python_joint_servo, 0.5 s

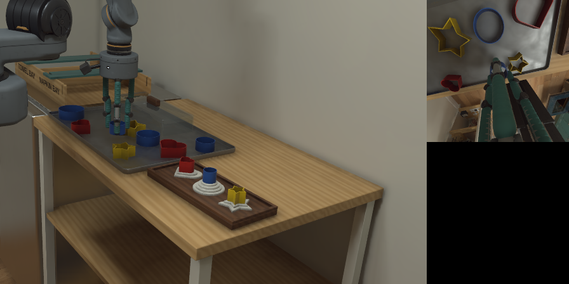R joints -8 -20 38 130 -2 15 -7, 470 157 921, 0 1 -100, 50 -87 -1, 42. Torso joints 853. Camera -185 -1093 1397, 59 74 -34, 80 -60 8
arm.servo_j([-0.138, -0.346, 0.656, 2.266, -0.039, 0.254, -0.129])
arm.gripper.move(0.042)
torso.move(0.853)

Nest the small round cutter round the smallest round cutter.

arm.servo_j([0.096, -0.288, 0.592, 2.310, -0.069, 0.282, -0.406])
arm.gripper.move(0.037)
